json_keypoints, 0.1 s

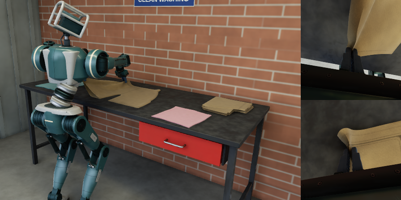R 692 -71 850, 48 -10 -87, -20 -98 0, 8. L 330 99 918, 0 0 -100, -20 -98 0, 4. Base. Camera -1366 -1130 1377, 89 35 -29, 37 -93 3
{"right": {"points": [634.3, -59.8, 954.7, 695.1, -57.9, 850.4, 689.6, -84.9, 850.3]}, "left": {"points": [329.7, 98.9, 1038.4, 327.6, 87.2, 918.4, 332.3, 110.4, 918.4]}, "base": [0.0, 0.0, 0.000]}

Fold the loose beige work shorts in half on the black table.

{"right": {"points": [633.1, -62.5, 965.9, 693.8, -61.6, 861.5, 688.7, -86.9, 861.5]}, "left": {"points": [329.0, 82.1, 1067.5, 327.1, 72.3, 947.5, 331.0, 91.9, 947.5]}, "base": [0.0, 0.1, 0.000]}
